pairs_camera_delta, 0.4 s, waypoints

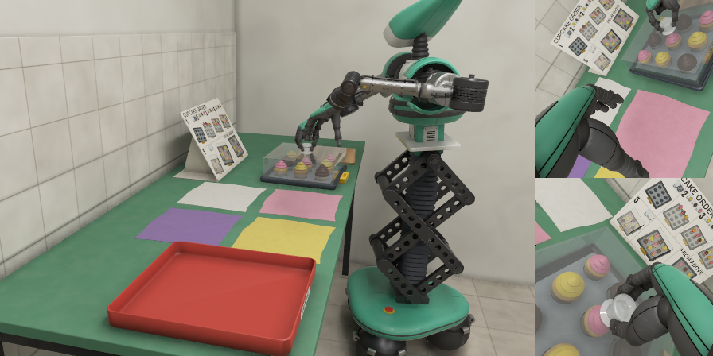R 155 -123 1933, -7 94 32, -100 -7 -3, 20, tips 15 24 124, 25 60 126, 6 59 126, -10 43 56, -22 42 51. L 190 -124 1561, -1 95 30, 65 23 -73, 96, tips 15 12 123, 21 -106 124, 4 -106 125, -13 -107 122, -28 -104 102. Base. Camera 585, 2 -95 -30

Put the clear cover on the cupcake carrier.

R: position x=+0 y=+2 z=+1 grip=-3 thumb thumb_x=+0 thumb_y=-1 thumb_z=+0 index index_x=+0 index_y=+1 index_z=+0 middle middle_x=+0 middle_y=+1 middle_z=+0 ring ring_x=+0 ring_y=+0 ring_z=+0 little little_x=+0 little_y=+0 little_z=+0 | L: position x=+0 y=+0 z=+0 | base forward=+0 left=+0 turn_left=+0.0
